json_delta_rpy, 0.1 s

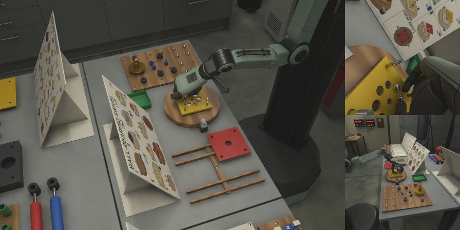R 493 -272 36, -20 -35 -91, 86 -50 0, 11, tips 22 35 128, 24 77 131, 8 53 87, -13 49 77. Base. Camera 1275 382 1071, -49 -45 -75, -67 75 -2

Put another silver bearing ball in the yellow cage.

{"arm": {"position": {"x": 0.0, "y": 0.0, "z": 6.9}}}
